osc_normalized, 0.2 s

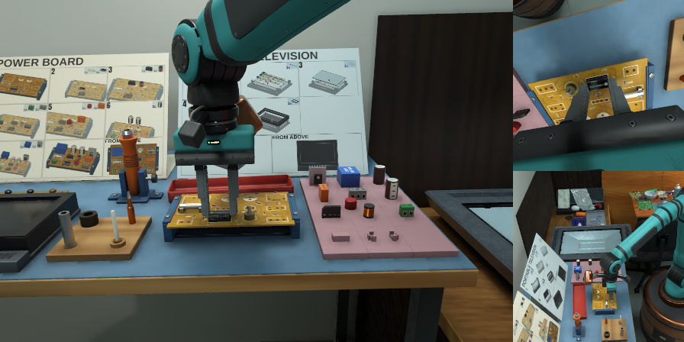R 597 286 43, 0 0 -100, 13 99 0, 31. Camera 59 294 283, 94 -12 -33, -13 -99 -2

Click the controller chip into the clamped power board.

[-0.001, 0.000, -0.042, 0.000, 0.000, 0.000, 0.66]
